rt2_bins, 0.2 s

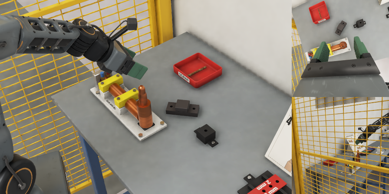R 435 243 247, 70 10 -71, 14 -99 1, 70. Base. Camera 258 -703 956, 15 74 -65, 95 -28 -9

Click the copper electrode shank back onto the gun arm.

0 127 128 130 128 128 128 65 128 128 128
